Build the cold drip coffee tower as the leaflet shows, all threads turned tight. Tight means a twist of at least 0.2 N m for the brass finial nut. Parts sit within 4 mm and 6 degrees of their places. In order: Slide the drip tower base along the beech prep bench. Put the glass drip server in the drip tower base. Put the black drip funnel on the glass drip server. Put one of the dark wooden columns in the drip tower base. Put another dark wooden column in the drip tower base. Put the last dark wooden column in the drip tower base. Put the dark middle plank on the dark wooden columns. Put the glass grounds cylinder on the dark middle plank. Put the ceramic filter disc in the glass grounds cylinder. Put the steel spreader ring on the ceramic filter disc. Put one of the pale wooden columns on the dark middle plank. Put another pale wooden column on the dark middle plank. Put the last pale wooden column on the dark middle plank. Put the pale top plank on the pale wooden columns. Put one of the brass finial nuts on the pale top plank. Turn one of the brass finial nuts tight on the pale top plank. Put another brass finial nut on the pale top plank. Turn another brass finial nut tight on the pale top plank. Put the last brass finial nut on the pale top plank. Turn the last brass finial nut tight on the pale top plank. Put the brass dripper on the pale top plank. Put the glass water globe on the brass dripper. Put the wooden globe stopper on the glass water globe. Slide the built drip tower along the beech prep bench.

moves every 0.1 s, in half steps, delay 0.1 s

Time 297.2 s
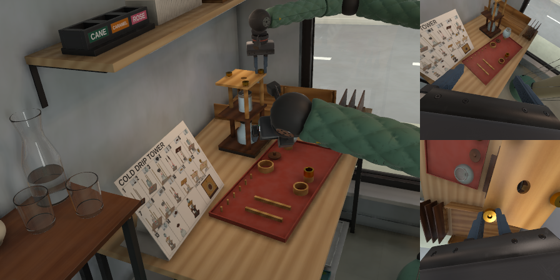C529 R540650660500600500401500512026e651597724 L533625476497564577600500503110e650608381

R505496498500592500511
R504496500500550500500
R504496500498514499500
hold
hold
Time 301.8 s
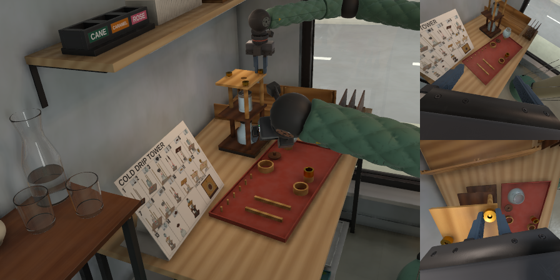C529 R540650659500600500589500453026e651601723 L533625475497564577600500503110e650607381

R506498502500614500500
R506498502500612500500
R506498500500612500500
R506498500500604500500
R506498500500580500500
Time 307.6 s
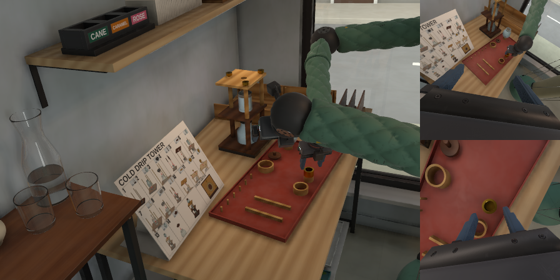C529 R575711567495594534599500515056e610622665 L533625475497564577600500503110e650606381

hold
R501510507
R500524511
R499538517
R499540517497500501500
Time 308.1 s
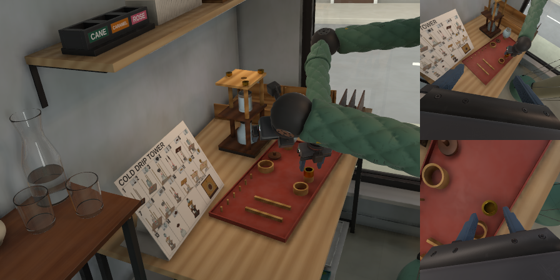C529 R575716569495594534599499515056e611625666 L533625475497564577600500503110e650606381

R500532515
R502522512
R504510506
hold
R502498501
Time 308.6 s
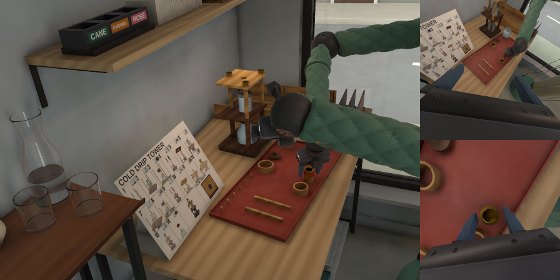C529 R575722571495594533599500515056e612628668 L533625475497564577600500503110e650606381

R502498501500500500475
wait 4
R502496501500500500492
hold
hold
hold
R503476503
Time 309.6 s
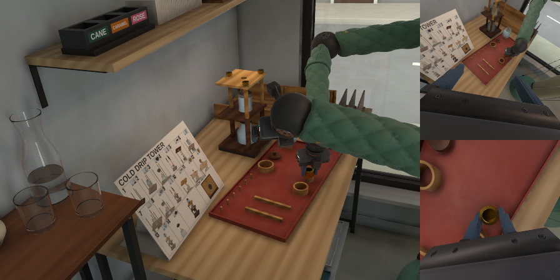C529 R575722571495594533599500515037e612628667 L533625475497564577600500503110e650606381

R503454503
R500446506500498500500
R499450513500496500500
R493438527500490500500
R487424542500484500500
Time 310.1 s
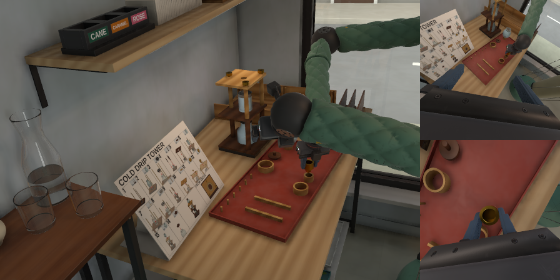C529 R574711573494594533598500517037e613620672 L533625475497564577600500503110e650606381

R480410554502478501500
R478406560500474500500
R474402563500470500500
R473406565500468500500
R468406567502464501500
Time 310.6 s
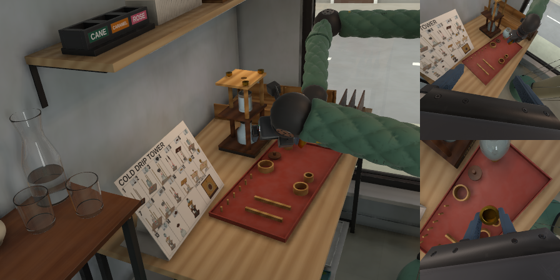C529 R568689587487594531592500540037e620604687 L533625476497564577600500503110e650606381

R469412565502464501500
R466412566500464500500
R463412569500462500500
R460414572500460500500e538460544
R458418571500462500500e539462542
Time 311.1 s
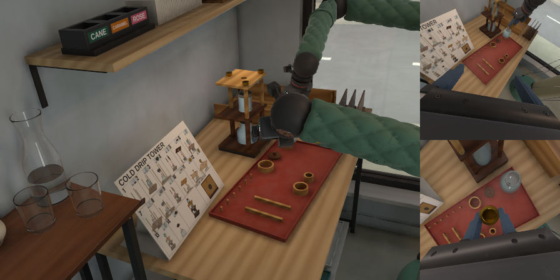C529 R559668603478594526576500565037e629593700 L533625475497564577600500503110e650606381

R453420572502462501500
R451426573502462501500
R447430576500462500500
R445436575500464500500
R442438578499464502500
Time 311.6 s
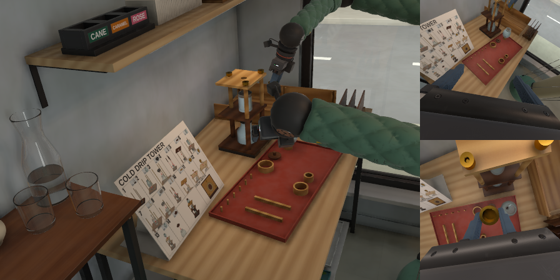C529 R545647623470594516546499589037e643584713 L533625475497564577600500503110e650606381

R439444579499466502500
R437452580500468500500
R435460579502470501500
R438476572501476503500e492508494
R448494563501482503500e487510490
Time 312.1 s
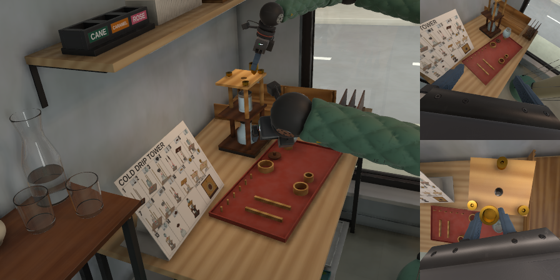C529 R530636641467594507521500598037e647584718 L533625476497564577600500503110e650606381

R469512539500488500500
R488522519500494500500
R500516504
hold
R504496502
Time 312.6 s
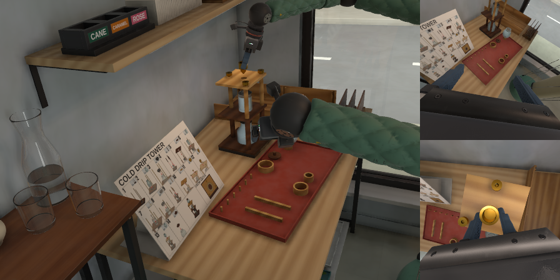C529 R521639650466594504511499599037e647586718 L533625476497564577600500503110e650606381

hold
R504496502500498500500
hold
hold
hold
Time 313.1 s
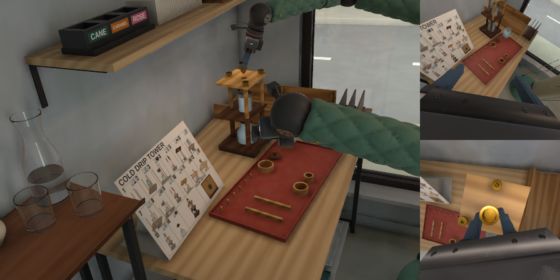C529 R521639650466594504510499599037e647586718 L533625476497564577600500503110e650606381

R504498502
R504504502
R502508501
R502508501
R502508501
R504508502
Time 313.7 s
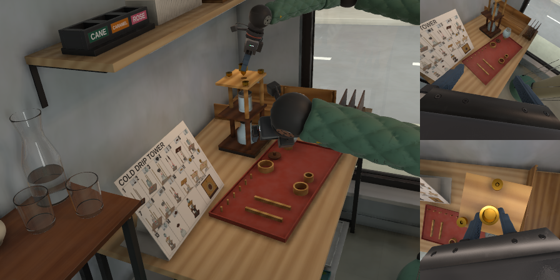C529 R521641650466594504510499599037e647588718 L533625475497564577600500503110e650606381

R504508502
R504508502497500501500
R504508502
R503508503
R504508502
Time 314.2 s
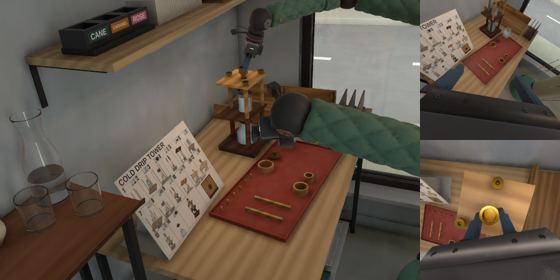C529 R521644650466594503510500599037e647589719 L533625476497564577600500503110e650606381

R504508502
R504508502
R503508503
R504508502
R504508502
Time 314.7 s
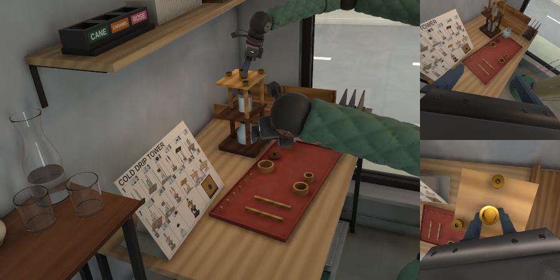C529 R521647650466594503510500599037e647591719 L533625475497564577600500503110e650606381

R504508502
R504508502
R504506502
hold
R504496502
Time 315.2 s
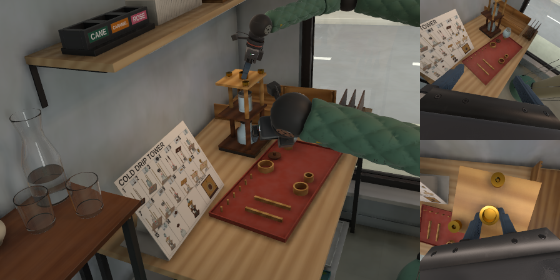C529 R521649650466594503510500599037e647592719 L533625475497564577600500503110e650606381

hold
hold
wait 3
R501498503500500500519
hold
hold
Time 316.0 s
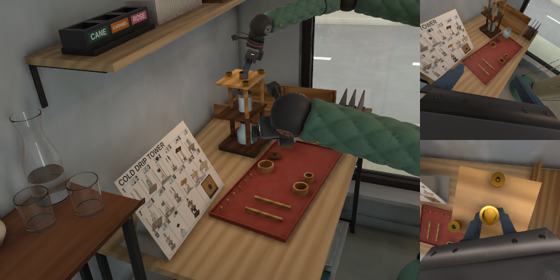C529 R521649650466594503510500599041e647592719 L533625475497564577600500503110e650606381

R504498502
R508488501
R514468502
R520452499
R522452498500502500500
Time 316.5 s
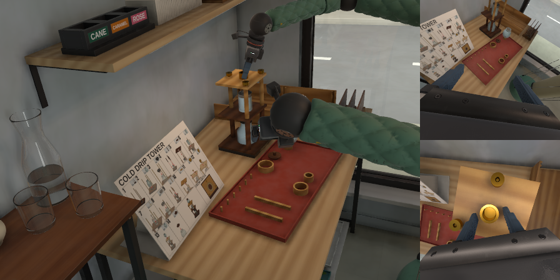C529 R523646650466594503510500599056e648590720 L533625476497564577600500503110e650606381

R531462489501504503500
R546482473500506504500
R559504462501508507516
R572526456503512510500
R576546458502516512500e504514506
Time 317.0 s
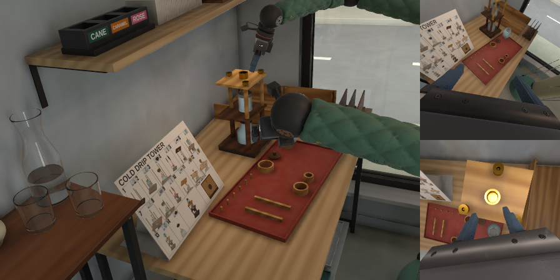C529 R532641645463593505514500599056e651588722 L533625475497564577600500503110e650606381

R573562465502518512500e502518505
R564574475504518512500
R558584485504518512500
R556590490504518512500
R552590493504518512500
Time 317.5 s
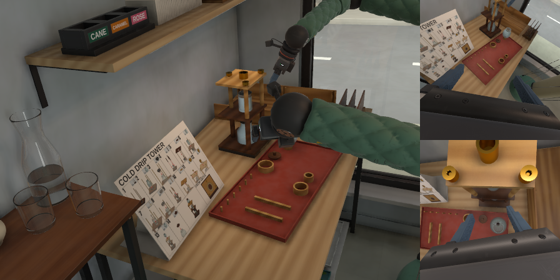C529 R549658636455588515530500595072e654593725 L533625475497564577600500503110e650606381

R556590490504518512500
R557586489504516510500
R558584485503512508500
R556576484502506505500e485544489
R552566485e486534488
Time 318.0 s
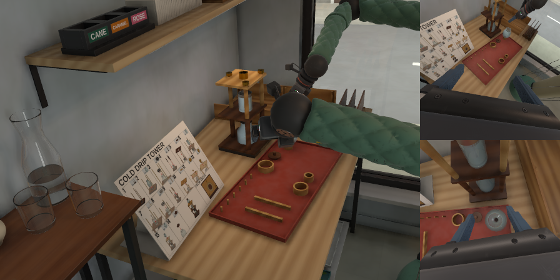C529 R564683633449582525544500590072e653607726 L533625475497564577600500503110e650606381

R540548486
R525528491
R514510497
hold
hold
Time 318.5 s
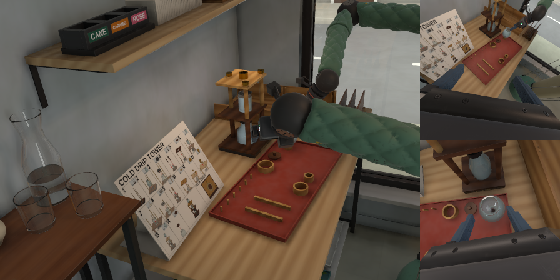C529 R571693630448582525544500590072e652611725 L533625476497564577600500503110e650606381

hold
hold
hold
R501496503
hold
hold
R502498501
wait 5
R496510505
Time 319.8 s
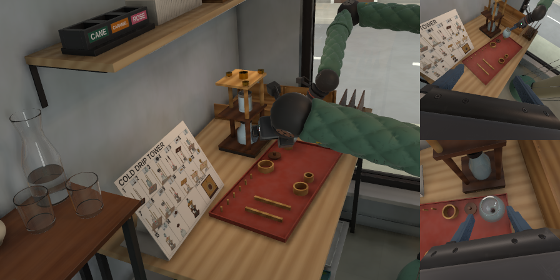C529 R571692630449582525544500590072e652611725 L533625475497564577600500503110e650606381

R488522508
R482532512
R481534514
R485530511
R488520508
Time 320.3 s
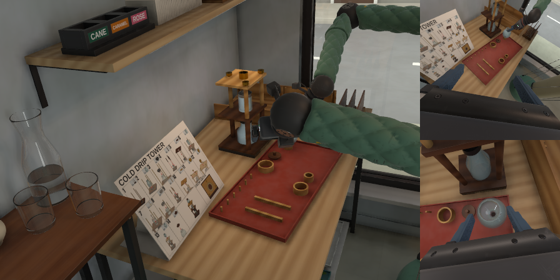C529 R566700632449582525544500590072e652614724 L533625476497564577600500503110e650606381

hold
R501500503
hold
R502498501500502500473
hold
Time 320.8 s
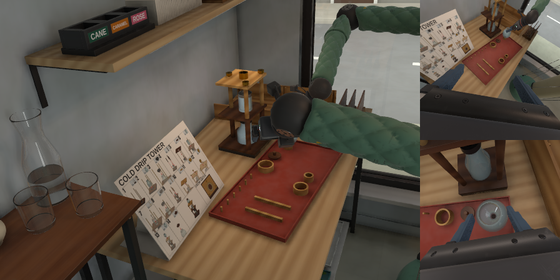C529 R565702633449582525544500590072e651615724 L533625475497564577600500503110e650606381

R502498501500500500500
hold
hold
R503498503500500500491
hold
hold
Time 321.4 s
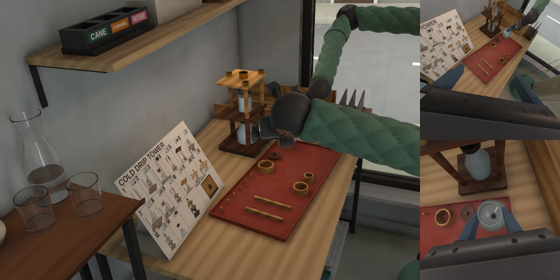C529 R565702633449582525545500590051e651615724 L533625475497564577600500503110e650606381

hold
R504476502
R504456502
R502440501
R502432501
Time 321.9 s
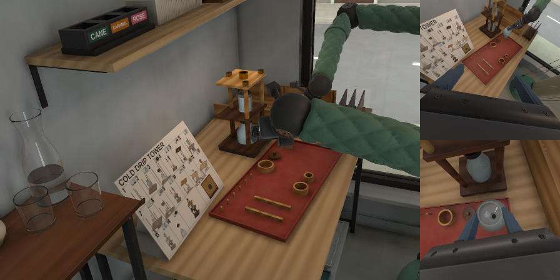C529 R565697633449582526545500590051e652613724 L533625476497564577600500503110e650606381

R499416502e500458500 Le484502508
R496402505e499450497
R491390505e501450498
R491390505e503454499
R486388507e503450499
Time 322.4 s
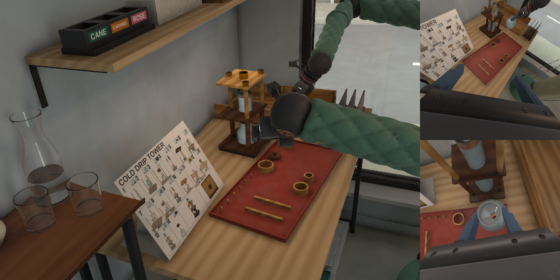C529 R563670634449582526545500590051e655599727 L533625475497564577600500503110e650606381

R483390510e502450496
R478390512e499456493
R473392513500498500500e499458493
R465392516499494502500e499458491
R460396518501490503500
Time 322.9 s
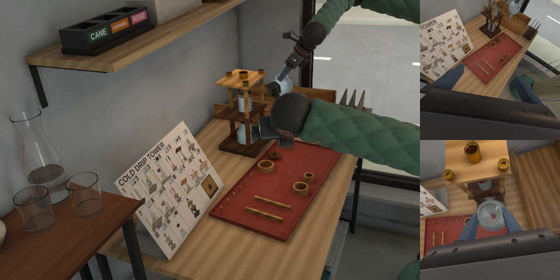C529 R556642636449582524543500590051e657586727 L533625476497564577600500503110e650606381

R452402521502488501500
R444404525500486500500
R437416526499486502500
R430424529499486502500
R421432535499490502500e472482473
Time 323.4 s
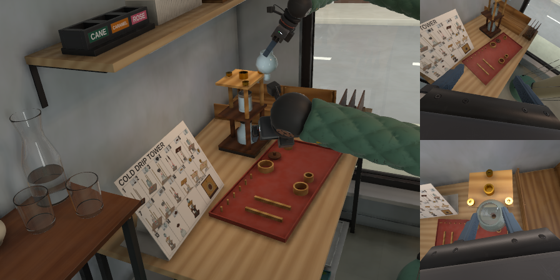C529 R540620642446582518532500595051e658579725 L533625476497564577600500503110e650606381

R416442535499492502500
R424460533
R436484530
R461504521
R485516511
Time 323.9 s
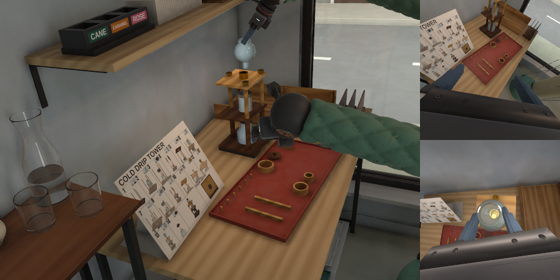C529 R523612649445582516528500596051e653577721 L533625475497564577600500503110e650606381

R498512504
hold
hold
R504498502
hold
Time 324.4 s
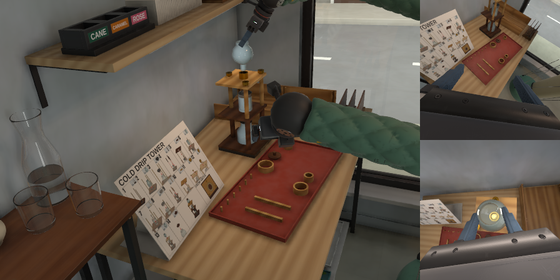C529 R521615650445582516528500596051e652578720 L533625475497564577600500503110e650606381

hold
hold
hold
R506496502
hold
hold
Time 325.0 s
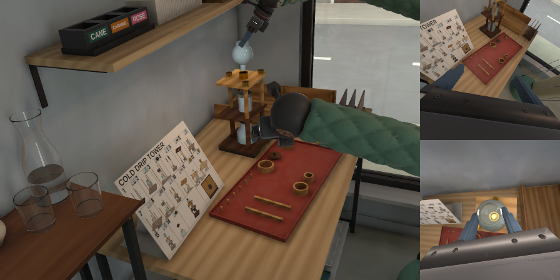C529 R521615650445582516528500596051e652578720 L533625476497564577600500503110e650606381

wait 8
R504498502
R504502502
R503508503
R503510503
R505508504
R506508502
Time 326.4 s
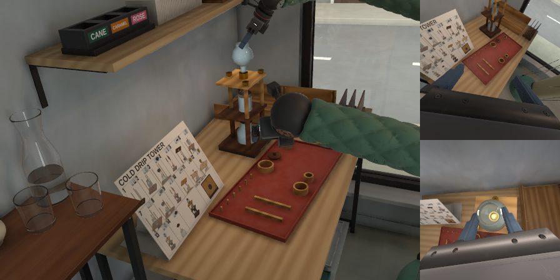C529 R521617650445582516528500596051e652579721 L533625475497564577600500503110e650606381

R504508502
R504508502
R504506502
R504508502
R504508502
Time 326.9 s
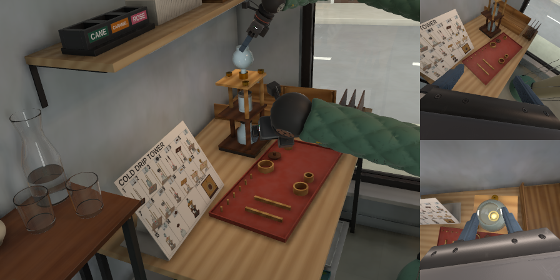C529 R522620650445582516528500596051e652581721 L533625475497564577600500503110e650606381

R503508503
R503508503500500500500
R504508502
hold
R504496502
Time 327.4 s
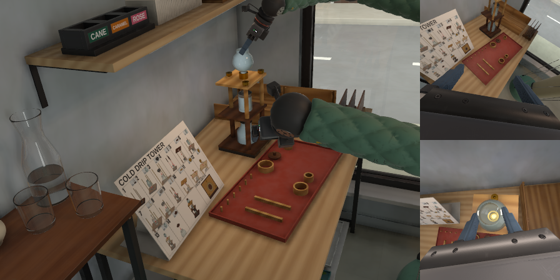C529 R521623650445582516528500596051e652582721 L533625476497564577600500503110e650606381

hold
hold
hold
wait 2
R504498502500500500521
hold
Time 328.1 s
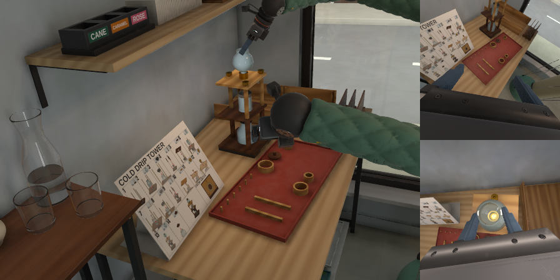C529 R522623650445582516528500596051e652582721 L533625476497564577600500503110e650606381

hold
hold
R504496502
R513482499
R526466495
R528460494
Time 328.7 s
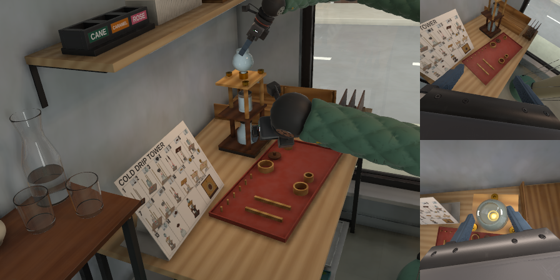C529 R523621650445582516528500596072e653581722 L533625476497564577600500503110e650606381

R526468495
R526490495
R529516492
R538546486500502500500
R550566479500504500462
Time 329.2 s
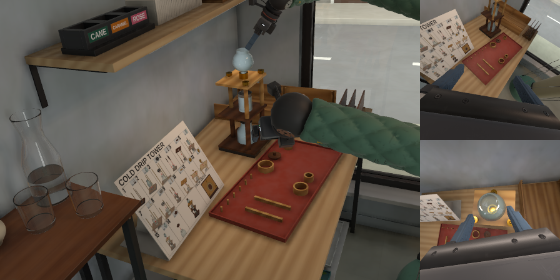C529 R530619648445582516528500596072e655581724 L533625475497564577600500503110e650606381

R556582475500504500500
R554586473500504500500
R550594469500504500500e484536496
R543594468500506500500e477536488
R535598467498506499500e472540484
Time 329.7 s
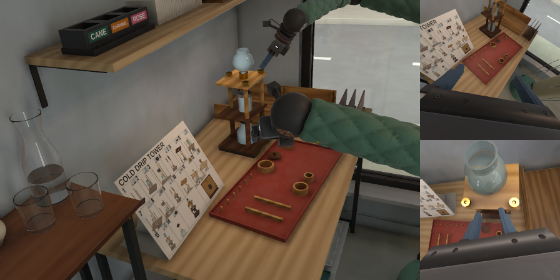C529 R542642640445582519532500595034e655589726 L533625476497564577600500503110e650606381

R528602468498506499500
R517598468500506500500
R513600469500506500500
R508602464500504500500
R506602466500504500500
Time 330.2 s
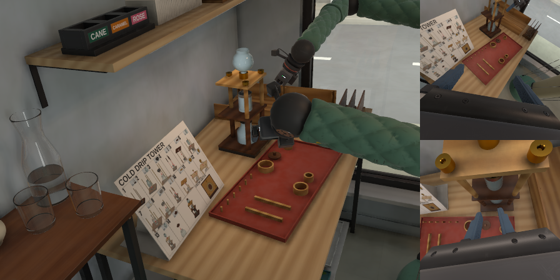C529 R547666632447582521537500593034e649599722 L533625475497564577600500503110e650606381

R505604461500506500500
R505600461500506500500
R510600461500504500500e456556454
R513598462500504500500
R520592463499504502500
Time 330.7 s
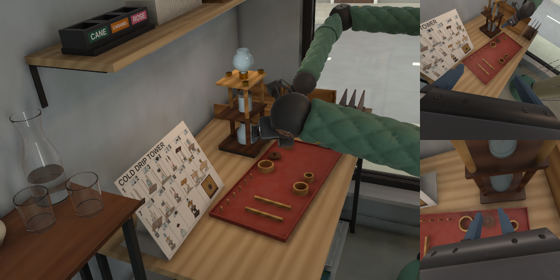C529 R548696621448582524542499591034e638615711 L533625475497564577600500503110e650606381

R529588462500504500500
R529566471
R522542479
R515522489
hold
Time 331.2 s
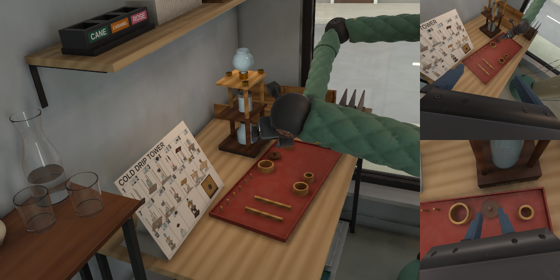C529 R554714613449582525544499590034e634626706 L533625476497564577600500503110e650606381

hold
hold
hold
hold
R502498501
hold
R502498501
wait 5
R493508506499502502500
R487520510
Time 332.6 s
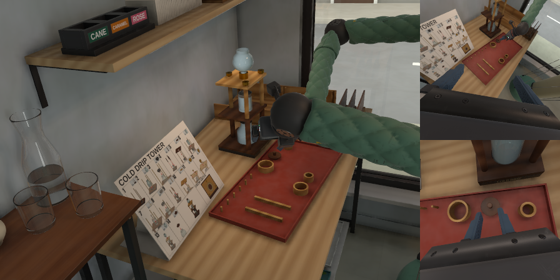C529 R554715612449582525544500590034e634626706 L533625475497564577600500503110e650606381

R482532512
R479534513
R482528512
R488520508
R494508504
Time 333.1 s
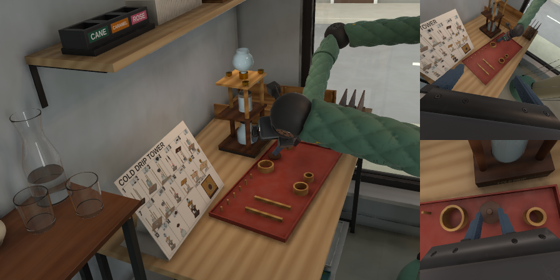C529 R549723615449582526545500590034e634630704 L533625476497564577600500503110e650606381

hold
hold
R503496503499500502474
hold
hold
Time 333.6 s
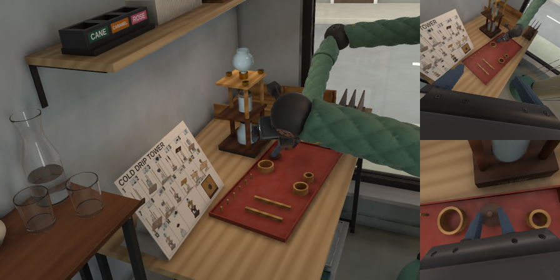C529 R548724616448582525545500590020e634631704 L533625475497564577600500503110e650606381

hold
hold
R502498501500500500494
hold
hold
R502474501
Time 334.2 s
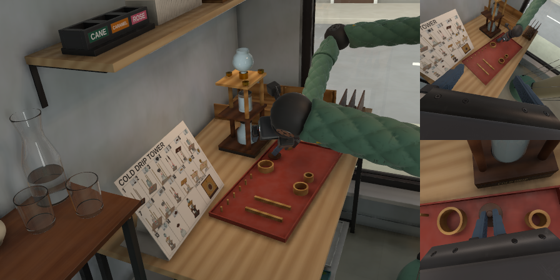C529 R548724616448582526545500590013e634631704 L533625475497564577600500503110e650606381

R502446501
R501416503
R503398503
R500390504
R499384508e500440506
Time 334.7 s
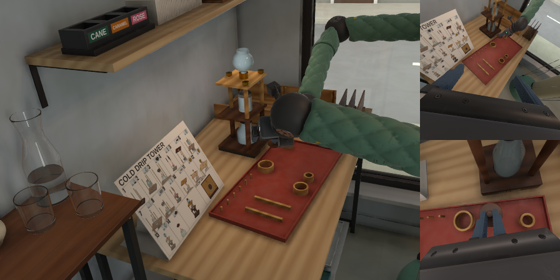C529 R548706616448581525544501590013e635623707 L533625476497564577600500503110e650606381

R497388512e501438507
R495386511
R495386513
R493386517
R492384520
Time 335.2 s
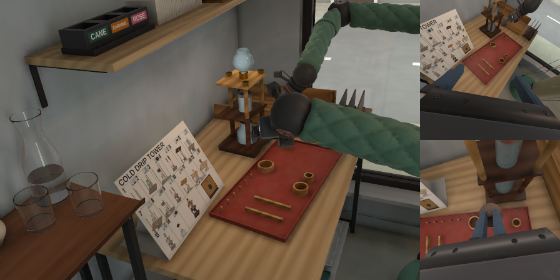C529 R546676618448582525544500590013e637606711 L533625475497564577600500503110e650606381

R492386520
R491386522
R489386526501500498500
R486390529
R483390532e507454499
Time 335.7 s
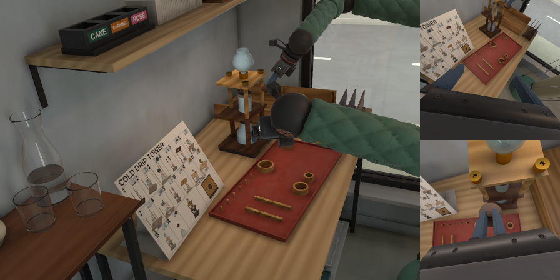C529 R543645624449582525544500590013e643590715 L533625475497564577600500503110e650606381

R478390537e509454499
R475394540e509458499
R471400544
R464404550
R456418560
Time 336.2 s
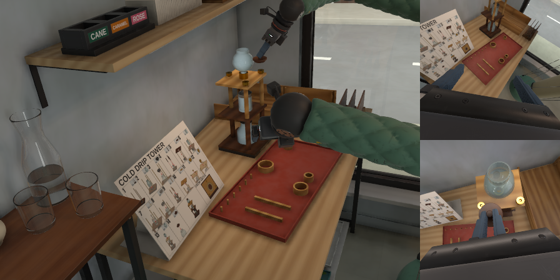C529 R536621634449582525544500590013e647580716 L533625475497564577600500503110e650606381

R447432567
R445462566
R451490556
R469510539
R485516520
